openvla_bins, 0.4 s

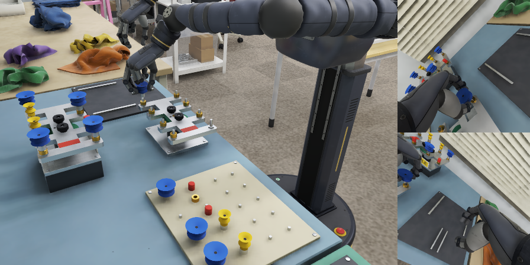R -217 -308 1203, 0 85 52, -87 25 -42, 37, tips 15 21 124, 24 72 125, 6 73 125, -10 40 66, -21 39 59. L -167 -132 1028, -1 85 52, 94 -17 30, 26, tips 15 -26 124, 23 -67 125, 6 -67 125, -10 -42 56, -22 -41 51. Base. Camera 547, 1 -85 -52

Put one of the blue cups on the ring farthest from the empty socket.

128 128 128 128 128 128 98 128 128 128 128 128 128 128 128 128 128 128 128 128 128 128 128 134 132 128 128 128 31 128 128 128 128 128 128 128 128 128 128 128 128 128 128 128 128 128 128
